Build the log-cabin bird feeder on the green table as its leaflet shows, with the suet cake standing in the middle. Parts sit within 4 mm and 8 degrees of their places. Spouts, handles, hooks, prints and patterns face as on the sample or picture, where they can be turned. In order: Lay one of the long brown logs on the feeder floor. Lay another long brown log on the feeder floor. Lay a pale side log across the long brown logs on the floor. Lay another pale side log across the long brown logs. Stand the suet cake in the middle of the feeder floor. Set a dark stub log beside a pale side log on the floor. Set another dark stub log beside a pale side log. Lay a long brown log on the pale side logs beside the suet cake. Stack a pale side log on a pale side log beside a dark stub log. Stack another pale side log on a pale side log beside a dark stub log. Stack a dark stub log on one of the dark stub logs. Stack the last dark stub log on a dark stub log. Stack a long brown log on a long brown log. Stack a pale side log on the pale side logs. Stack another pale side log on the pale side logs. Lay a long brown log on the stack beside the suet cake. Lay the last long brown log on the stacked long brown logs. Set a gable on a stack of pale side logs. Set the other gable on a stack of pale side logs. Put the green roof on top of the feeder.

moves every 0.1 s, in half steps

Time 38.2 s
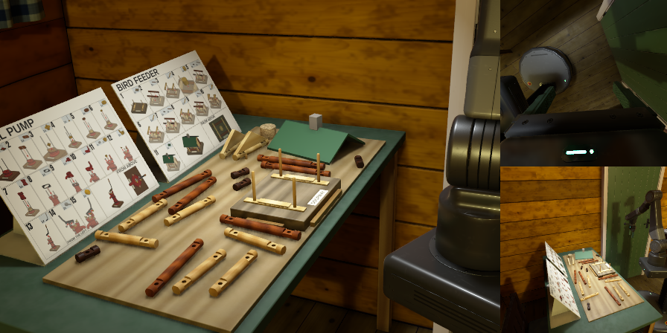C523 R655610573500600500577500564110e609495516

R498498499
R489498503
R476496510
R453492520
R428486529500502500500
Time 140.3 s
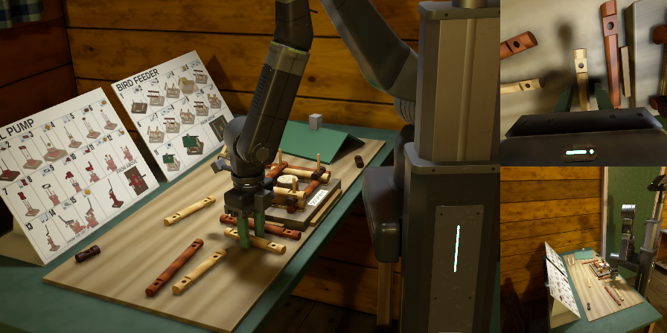C523 R494663536500600500561500579040e521516528

hold
R501500502
hold
hold
R502492503500500500496
R502478503
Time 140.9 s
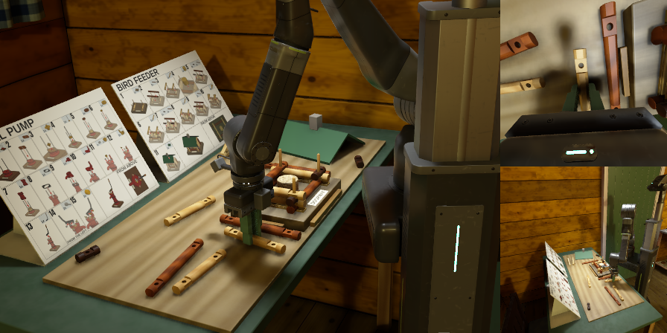C523 R494662536500600500561500579019e521515528

R505452509
R509426518500498500500
R519416536500496500500
R526418556500494500500
R533428571500492500500
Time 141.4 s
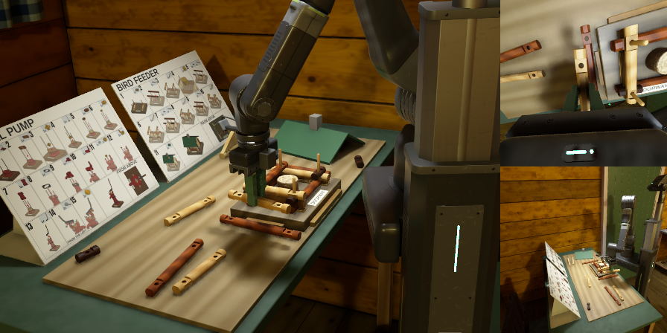C523 R498641546500600500558500581019e538502538

R538442583500492500500
R543454589502492499500
R544462593502492499500
R543470596502492499500
R546478599502492499500
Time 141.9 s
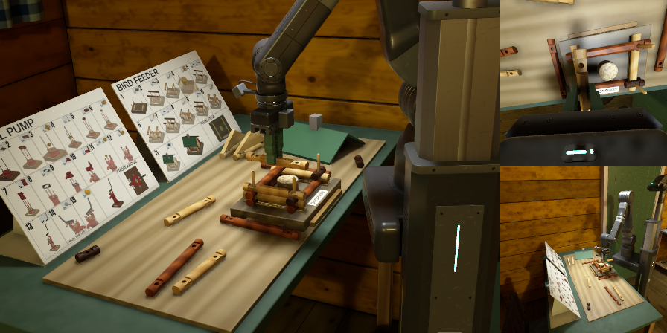C523 R509630571500600499552500585019e554494552

R546486599503492500500
R546492599501492502500
R544500593500494500500
R539508584502494499500
R530516563
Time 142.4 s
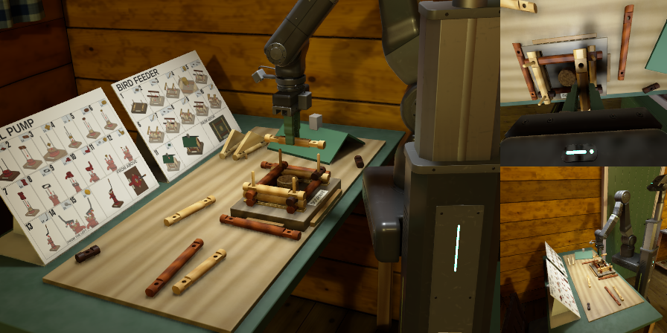C523 R521630595500600499546501589019e559493563

R520520541
R510518523
R505512509
R502506503
hold
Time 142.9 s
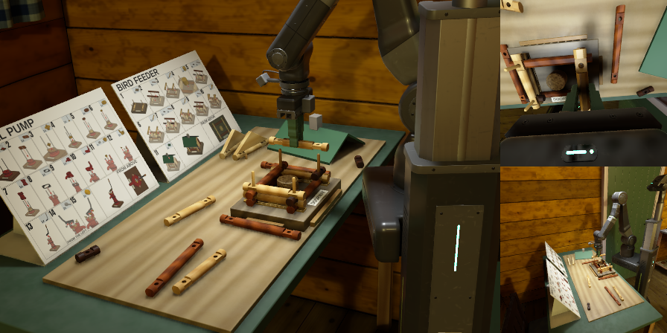C523 R523634600500600500546500589019e555495567

hold
R502506499
R502514499
R502518499
R502520499
R503524500
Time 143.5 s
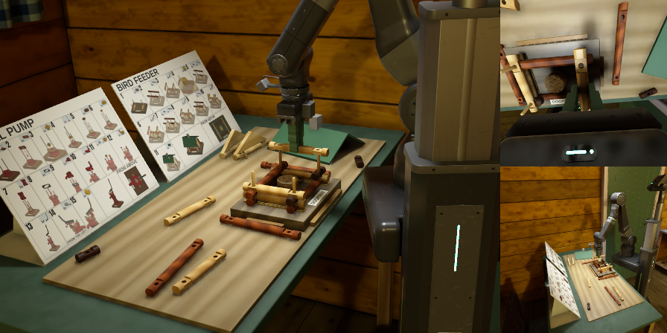C523 R522637599500600500546500589019e551496569

R501528502
R501536502
R502540499
R502532499
R503522500
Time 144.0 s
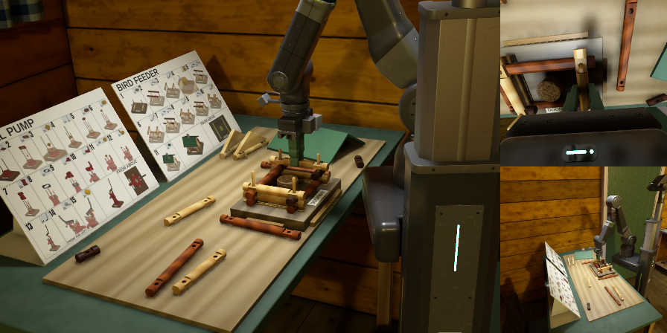C523 R522647599500600500546500589019e542502573

R503514500
R500508500
R500502500
hold
hold
R502502499500500500540
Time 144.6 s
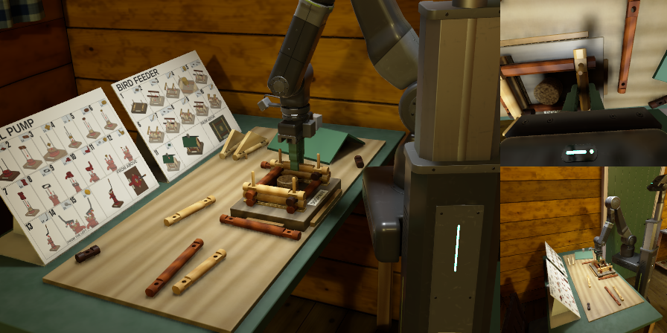C523 R522649599500600500546500589019e540503574

R502502499500500500540
R503502500500498500540
R503500500500498500536
hold
hold
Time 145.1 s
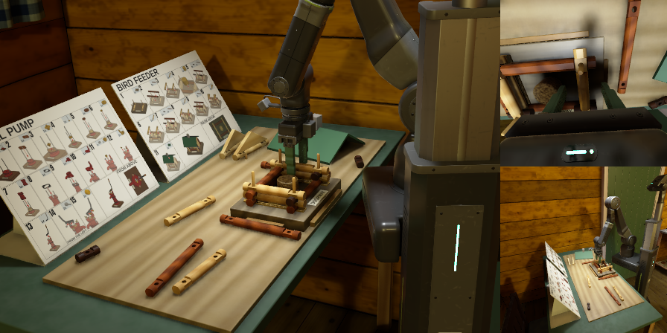C523 R523649599500600500546500589066e539503574

R500500500
hold
R503492500
R504476502
R518468513500498500500
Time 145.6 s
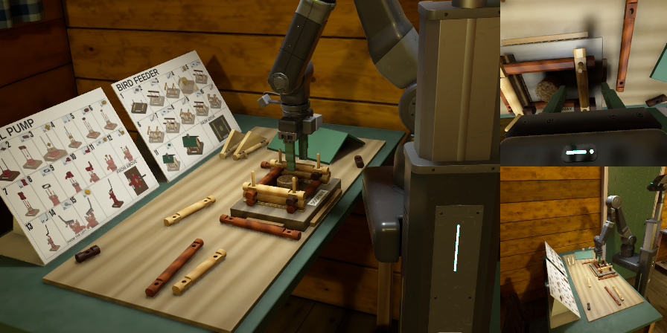C523 R523646600500600500545500589066e542501573

R545466534500492500500
R568474553500484500500
R581488563500476500500
R586498567500474500500
R588506568500474500500
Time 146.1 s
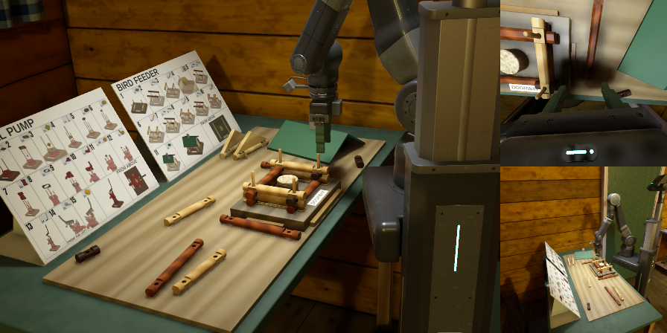C523 R543642616499600500528500596066e555498581

R588512568502472499500
R585520568502472499500
R578524563502476499500
R568528553502480499500
R552528540502484499500
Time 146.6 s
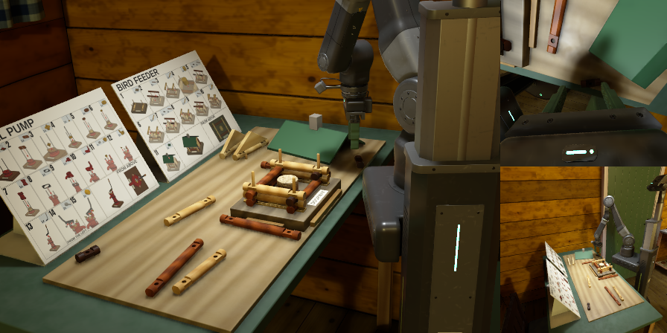C523 R563648632499600500506500600066e563502598

R533528525
R517522512
R507514505
R504506502500498500500
R502502499
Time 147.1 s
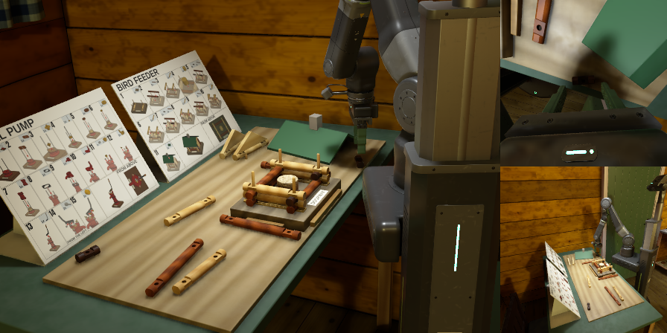C523 R567652635500600500503500600066e563506606

hold
hold
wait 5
R500510497500502500500
R500522497
R500532500
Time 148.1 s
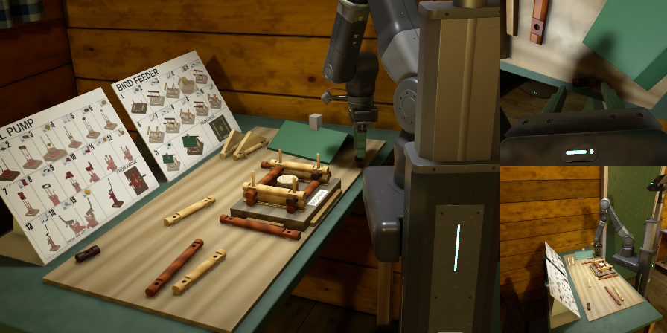C523 R567656635500600500504500600066e562508608

R500536500
R502532499
R502522499
R502512499
R502506499
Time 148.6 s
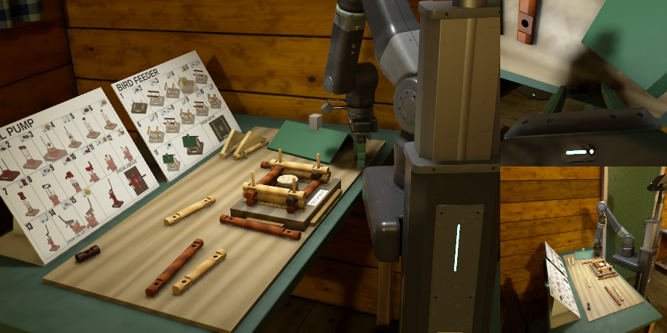C523 R567663635500600500504500600066e559514615

hold
hold
hold
R500500497500502500480
hold
hold
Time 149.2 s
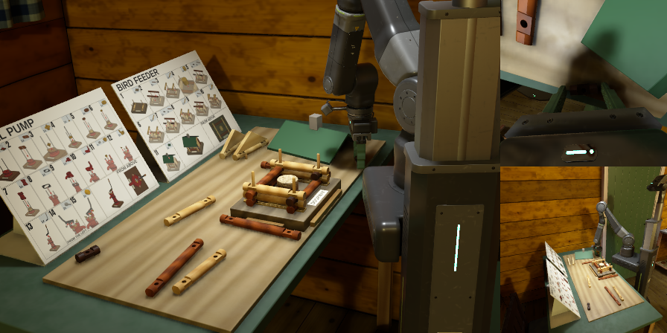C523 R567663635500600500505500600066e558514615

hold
hold
hold
R502492499
R502480499502500499496
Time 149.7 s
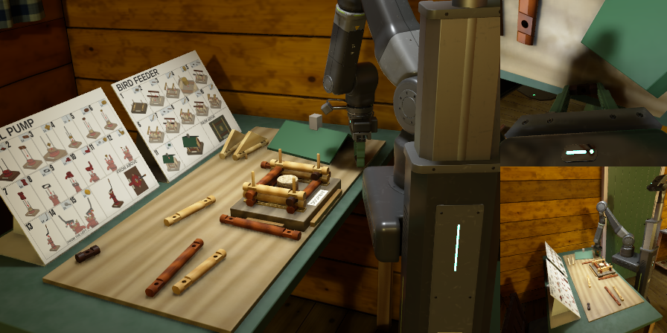C523 R567662635500600500505500600049e559514615

R494464489502502499500
R480446472501506502500
R467438455501512502500
R458440441498518501500
R453444435498522501500
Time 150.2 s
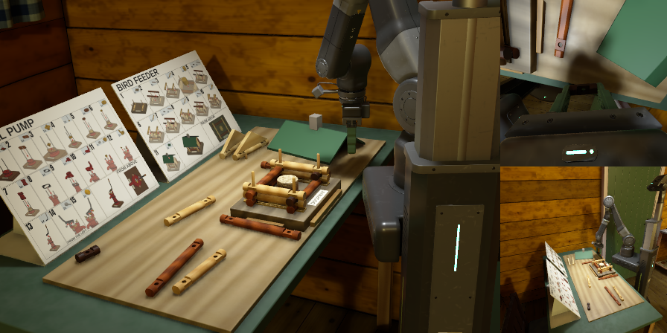C523 R559647624500600501516499599049e560502597

R451448432500524500500
R450452430500522500500
R448454429498522501500
R448458429498524501500
R448464429498522501500
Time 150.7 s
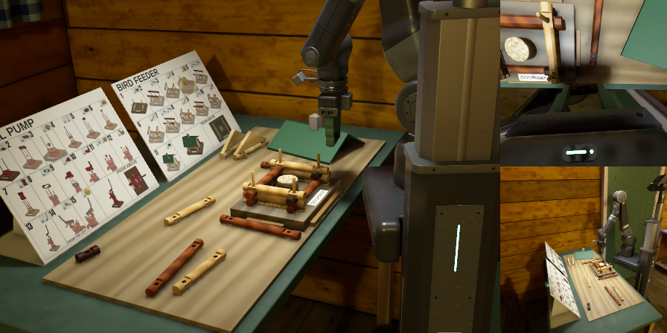C523 R544634605500600501537499593049e564493572

R450474435498518501500
R458484444498514501500
R468496459498510501500
R480506475
R489510486
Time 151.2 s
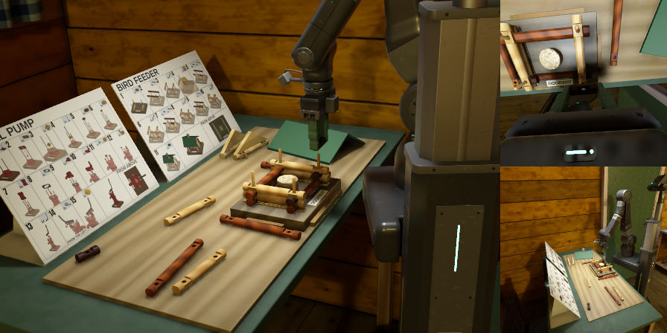C523 R535633593500600501546499589049e565491563

R496508495
R500506500
hold
hold
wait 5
R501508502
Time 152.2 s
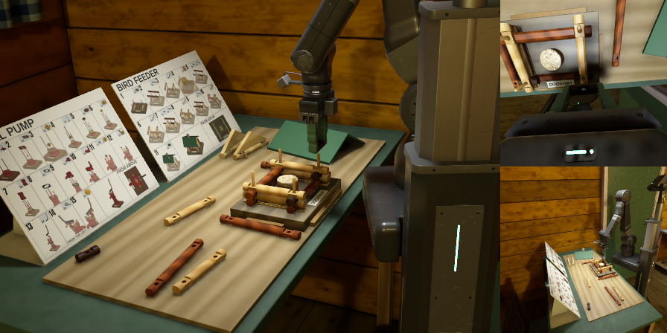C523 R535634593500600501546500589049e563492563

R501516502
R501520502
R503522500
R503530500
R500536500
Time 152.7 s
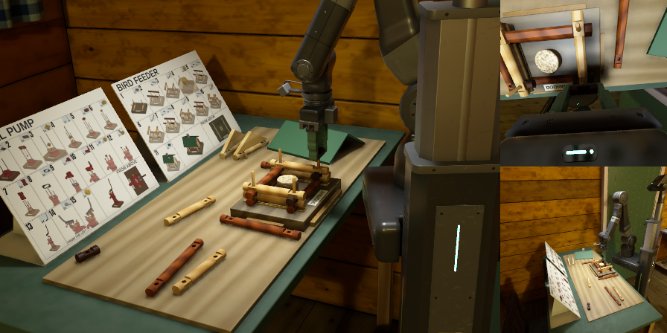C523 R535640593500600500546500589049e555495567

R500534500
R503526500
R503518500
R503510500
R500504500
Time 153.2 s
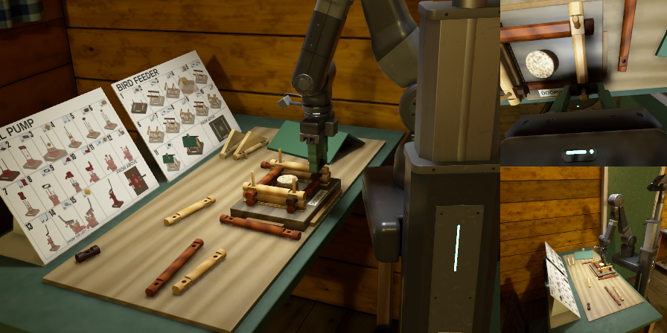C523 R535647593500600501546500589049e546499570

hold
hold
R503500500500500500516
hold
hold
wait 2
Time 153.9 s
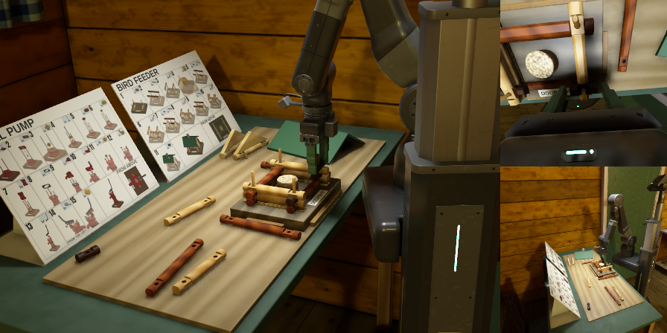C523 R535647593500600501546500589065e546499571

hold
R502498499
R500486500
R496472498
R474458487
R448452473500502500500
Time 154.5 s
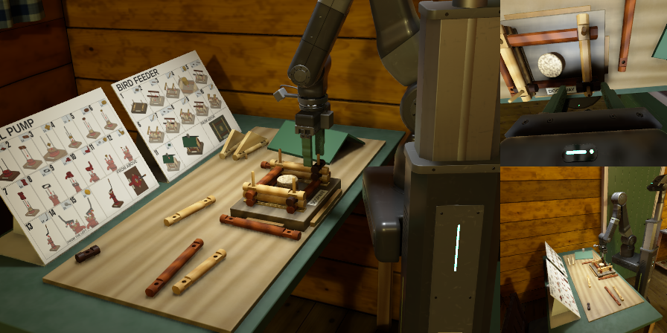C523 R531640591500600501546499589065e552496566

R427460463500504500500
R415472458498504501500
R411482456498506501500
R411486456498506501500
R408490455498506501500
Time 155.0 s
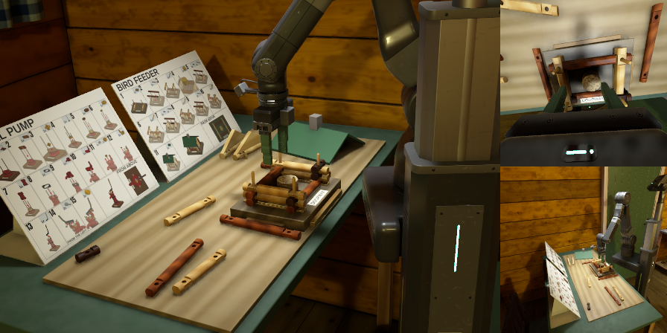C523 R506633579500600500550500586065e551495558

R408494455500506500500
R408496455500506500500
R411498456498506501500
R411500456498506501500
R411502456498506501500
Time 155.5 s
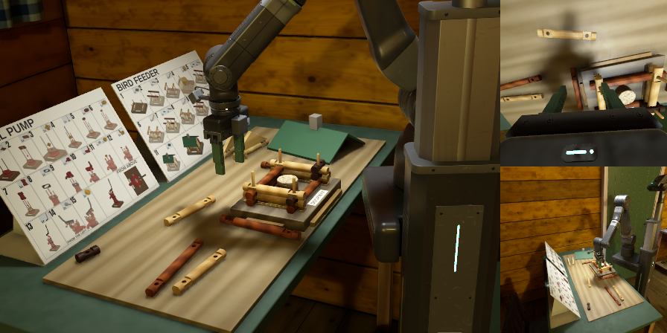C523 R481633566501600500556499583065e538501552

R409504457498506501500
R410504457498508501500
R410506454500508500500
R410508454501506502500
R410510457500506503500
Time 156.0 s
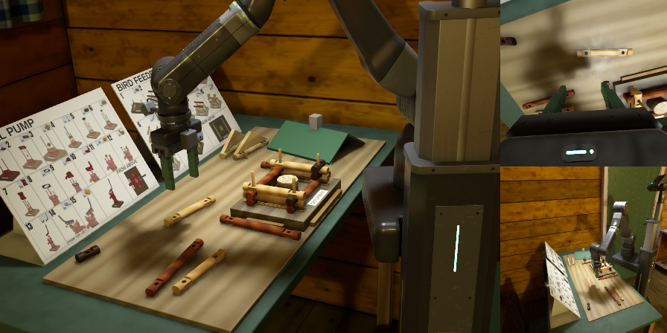C523 R455635554500600501561499579065e523511545

R411510459498506501500
R410512457498506501500
R411516456498506501500
R411518456498506501500
R412520457501506502500
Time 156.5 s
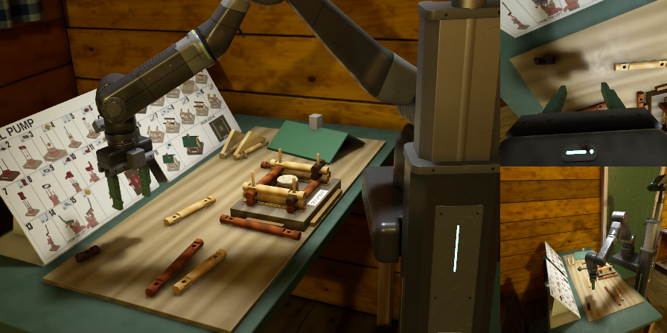C523 R429639541501600500566499575065e508527538

R414526459501506502500
R416530459498506501500
R427534466498504501500
R442534472
R462532481
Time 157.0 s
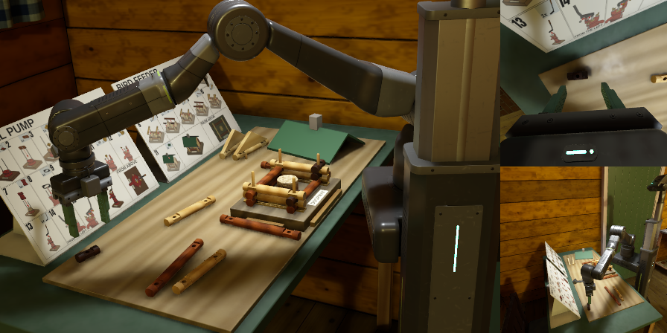C523 R409649531501600500568499573065e494549532

R480526491
R490518497
R497510500
hold
hold
hold
